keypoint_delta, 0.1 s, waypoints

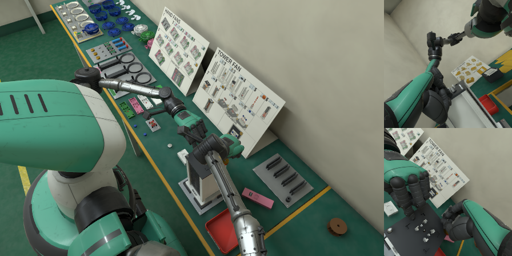R 74 736 451, 0 100 2, 62 -1 78, 0, tips 21 50 118, 28 53 125, 7 57 125, -10 43 56, -22 42 51. L -11 745 493, 40 70 -59, -37 71 60, 0, tips 21 -44 80, 17 -52 126, 6 -43 75, -10 -40 66, -22 -39 60. Base. Camera 985, -3 79 61, 100 4 0

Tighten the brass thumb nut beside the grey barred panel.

R501498498497501496503501503t495489503i496503499m499503498r500498504l500500503 L502505499500501501500501501t500500500i500506498m500500501r500500501l500500500 B500499500
